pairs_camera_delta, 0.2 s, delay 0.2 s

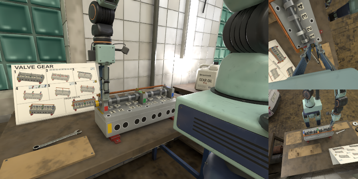R -115 19 527, -2 96 26, 44 24 -86, 19. Base. Camera 1159, 2 -96 -27

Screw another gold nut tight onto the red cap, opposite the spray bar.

position x=+0 y=+0 z=+1 rotation rx=+1.2 ry=-52.2 rz=-14.2
